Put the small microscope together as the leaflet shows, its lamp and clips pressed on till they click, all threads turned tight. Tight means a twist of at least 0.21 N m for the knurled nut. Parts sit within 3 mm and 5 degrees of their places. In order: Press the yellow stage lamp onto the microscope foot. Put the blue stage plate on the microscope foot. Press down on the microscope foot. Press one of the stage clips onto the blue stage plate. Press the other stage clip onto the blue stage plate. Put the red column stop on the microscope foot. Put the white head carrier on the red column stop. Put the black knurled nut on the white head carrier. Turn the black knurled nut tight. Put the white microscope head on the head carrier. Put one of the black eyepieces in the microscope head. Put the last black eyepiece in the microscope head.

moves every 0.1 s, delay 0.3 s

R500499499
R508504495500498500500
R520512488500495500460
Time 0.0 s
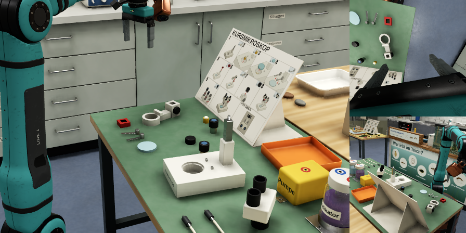C525 R468612631500600500427500568110

R533520482500489500460
R540525478500483500460
R543527477500479500464
R543528477500476500500
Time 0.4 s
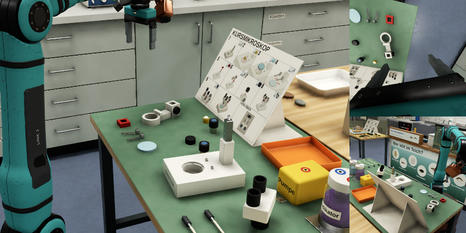C525 R473615629500600500424500565082

R543529477500475500500
R542529477500474499500
R542530477500475499500
R542529477501475499500
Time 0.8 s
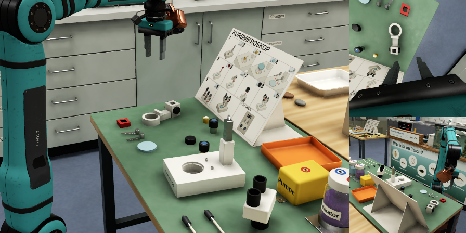C525 R486624622499600500411500545046

R542530477500475500500
R542529477500474500500
R542530477500474500500
R542531477500475499500
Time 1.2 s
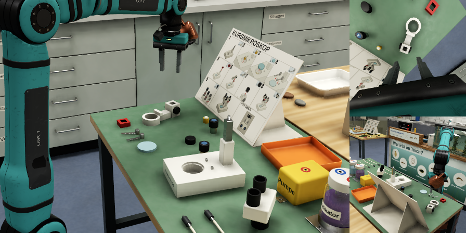C525 R500634615500600500402500519046

R541532478500475499500
R541532478500475499500
R540534479500476500500
R540537479500478500500
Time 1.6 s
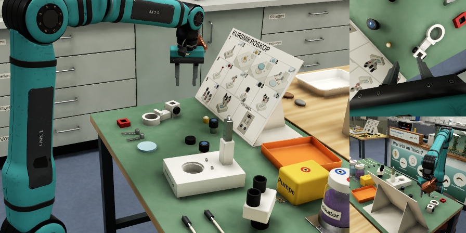C525 R513644608500600500400500491046

R533535483500483500500
R522531487
R511522493500495499500
R504512496
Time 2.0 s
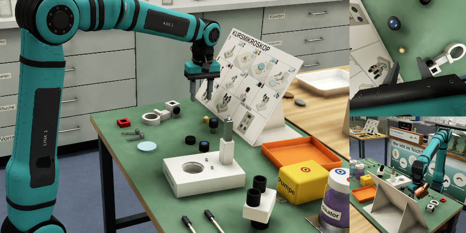C525 R526655602499600500406499467046

hold
hold
hold
R499499500
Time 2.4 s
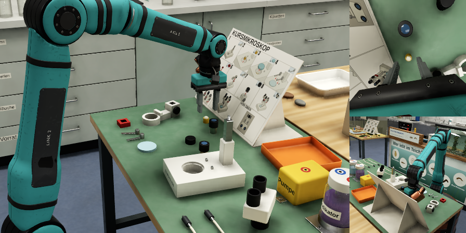C525 R529661600500600500407500462046

hold
hold
R498498500
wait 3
R499500499
R498508499
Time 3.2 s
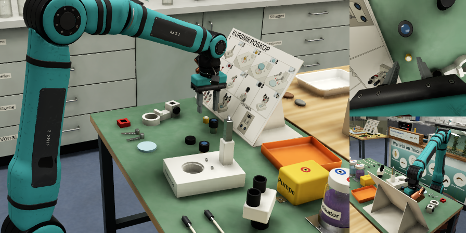C525 R528661600500600500407500463046

R497516499
R497521500
R497520500
R498515500
R499511500
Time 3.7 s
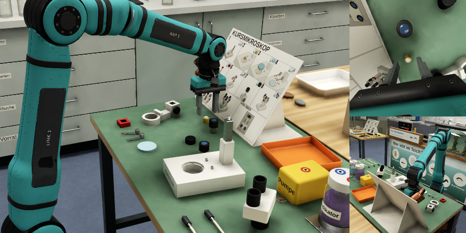C525 R528665600500600500407500463046

hold
hold
R499500499
R499499499500500500460
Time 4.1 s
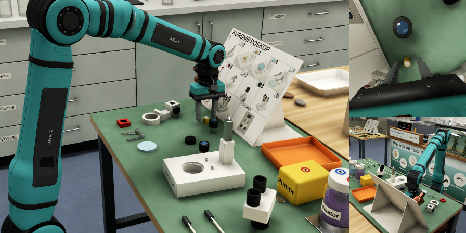C525 R528669600500600500407500463046

R499499499500500500460
R499499500500500500462
hold
hold
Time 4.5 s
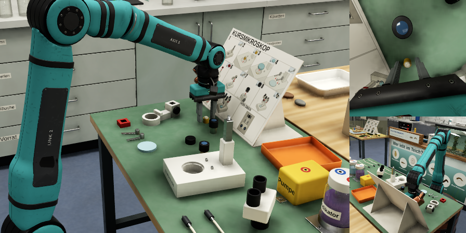C525 R528670600500600500407500463019

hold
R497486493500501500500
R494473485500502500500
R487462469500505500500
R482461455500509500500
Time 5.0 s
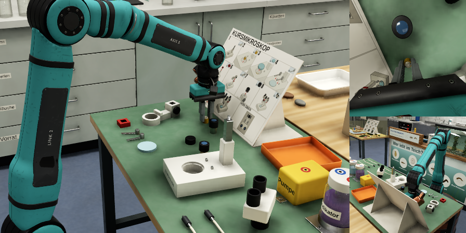C525 R527669600500600500407500463018

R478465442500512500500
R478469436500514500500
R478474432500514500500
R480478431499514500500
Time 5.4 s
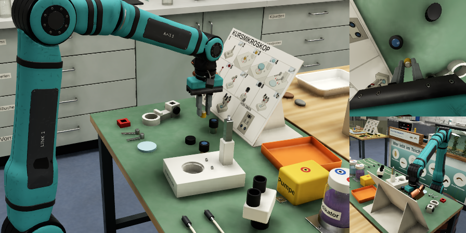C525 R523658589500600500405500470020

R481482429499514500500
R483485427499515500500
R485488426499515500500
R487490425499515500500
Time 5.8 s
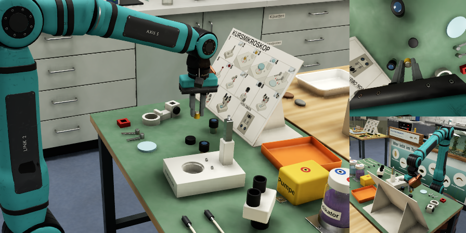C525 R517651567500600501401500485018

R489494425499514500500
R492497425499514500500
R496502425499514500500
R499507425499514500500
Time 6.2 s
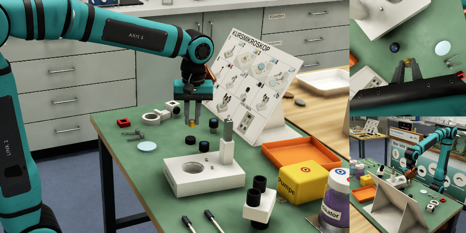C525 R512648544500600501400500501018

R503513428499513500500
R505518435499510500500
R506521451499507500500
R505521469
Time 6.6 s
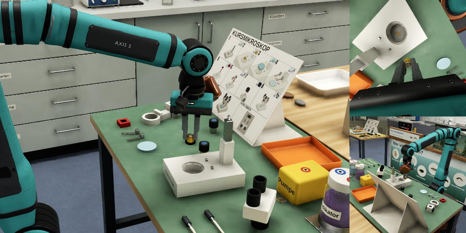C525 R512649521500600501401499516018

R503516484
hold
hold
hold
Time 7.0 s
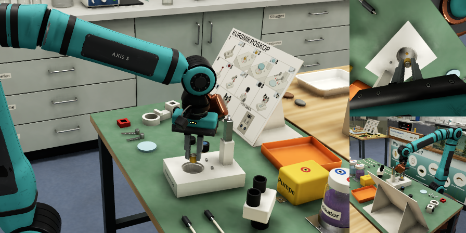C525 R513656509499600501402499522018

hold
R499500500
R498502500
R497504500
R498506500
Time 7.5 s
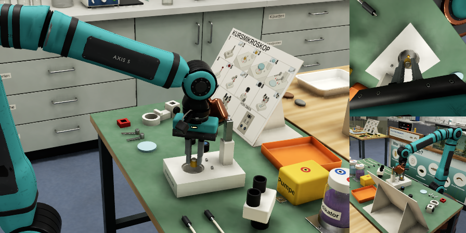C525 R513657508499600500402499522018

R498506500
R499507500
R499506500
R499506500
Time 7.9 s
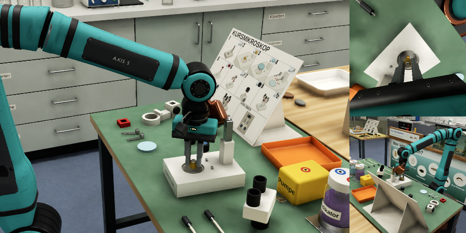C525 R513659508500600500402499522018

R499506499500501499500
R499506499
R499506499
R499506500500500500500
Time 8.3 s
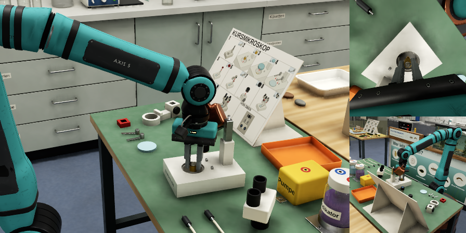C525 R513661509499600500403499522018

R499507500
R499507500
R499507500
R499506500
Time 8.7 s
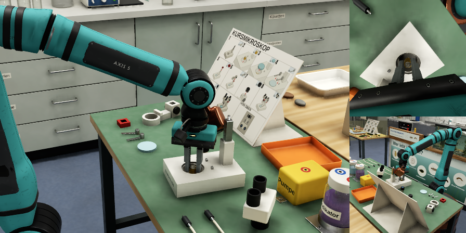C525 R513663508500600500403500523018

R499499500
hold
hold
hold
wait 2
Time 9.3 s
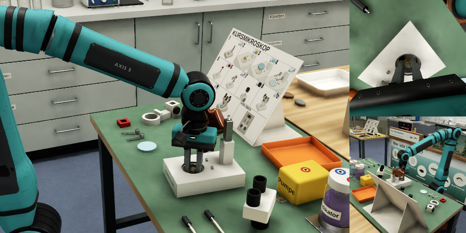C525 R513664508500600500403500523018

hold
R499500500500497500500
R499500500500494500500
R499501500500490500500
R499501499500488500500
R499502499500487500500
R500501499500487500500
R500501500500487500500
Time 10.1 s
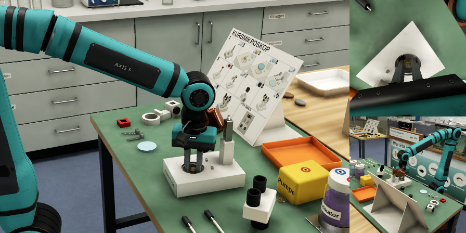C525 R513664509500600500401500514018

R500501500500487500500
R500502500500487499500
R500501500500487499500
R499501500500487499500
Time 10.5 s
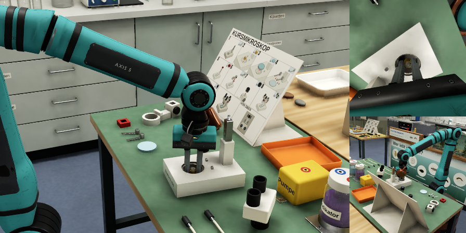C525 R513664508499600500400499500018

R499501500500487500500
R499501500501487500500
R500502500501487500500
R500501499501487500500
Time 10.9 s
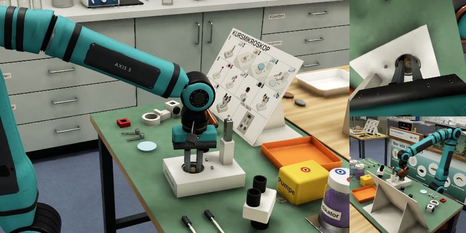C525 R513664508500600500401500486018

R499501500500487500500
R499501500500487500500
R499500500500487499500
R499500499500487499500
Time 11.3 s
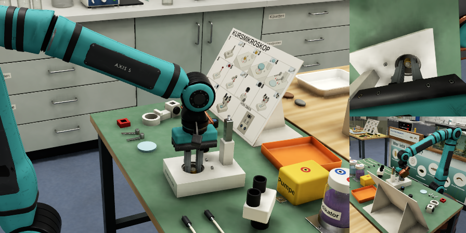C525 R513665508500600500404500472018

R499501499500487500500
R500501500500487500500
R499499500500501500500
hold
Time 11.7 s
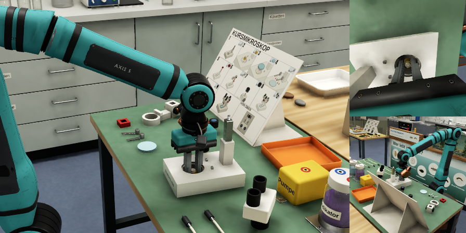C525 R513665508500600500409500459018

hold
hold
hold
R499501500
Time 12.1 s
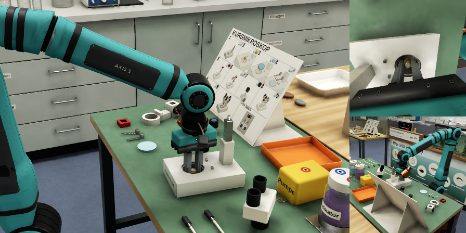C525 R513665508500600500409500460019

R499503500
R499505500
R499506500
R499507500
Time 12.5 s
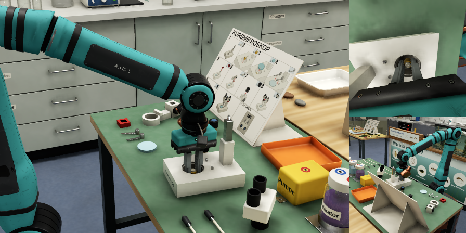C525 R513666508500600500408500460019

R499509500
R499509500
hold
R499506500
R499503500
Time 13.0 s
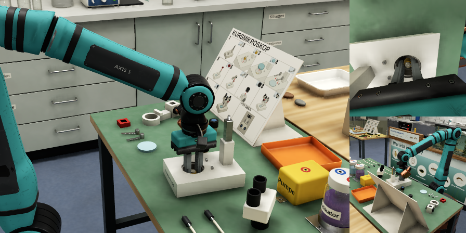C525 R513666508500600500408500460019

R499500500
R499498500
R499497500
hold
hold
hold
R499499500
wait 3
R499499500500500500510
R499499500500500500506
hold
hold
R499492499
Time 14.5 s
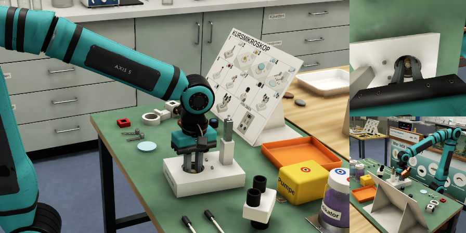C525 R513666508500600500408500460027

R499475499
R497457502502502500500
R492446507507506502500
R485447515512511504500
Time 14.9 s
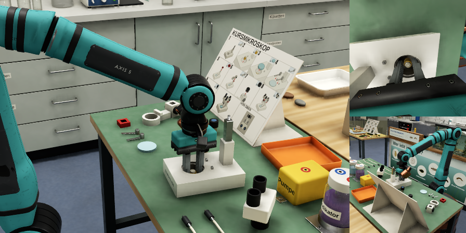C525 R513665508500600500408500460025

R477457524517514506500
R471469531519516506540
R465482536520516506540
R464493539520517505540
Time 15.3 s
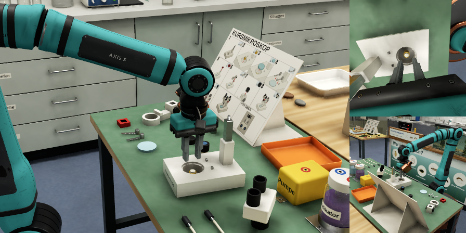C525 R511650511498600508406501467025

R463501540521517504537
R464506540521517503500
R464509540522517502500
R465512539522517500500
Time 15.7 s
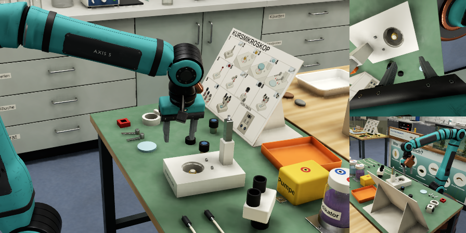C525 R500645522496596529401500484077

R467514539522517499500
R468517538521517498500
R470520538520517498500
R473523535517514498500
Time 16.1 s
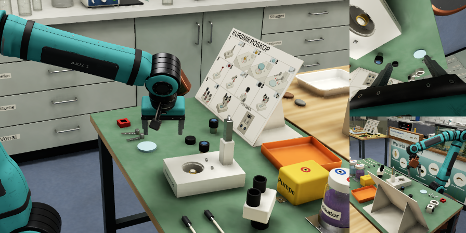C525 R490647535502587550400500503085

R481524528512510498500
R489521520
R495514511
hold
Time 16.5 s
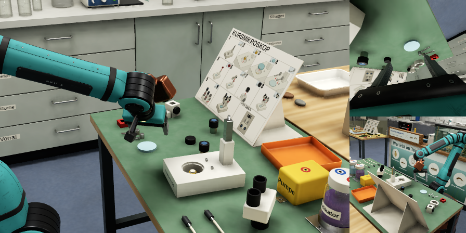C525 R481653547513575565402500519085

R499503501
hold
hold
hold
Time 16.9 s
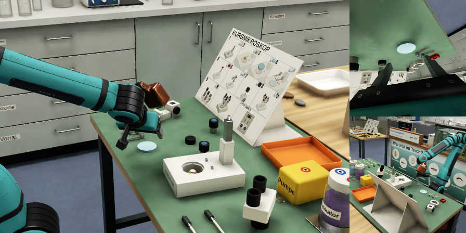C525 R479658551516572567403500522085

hold
hold
R501500499
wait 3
R500510504501500500500
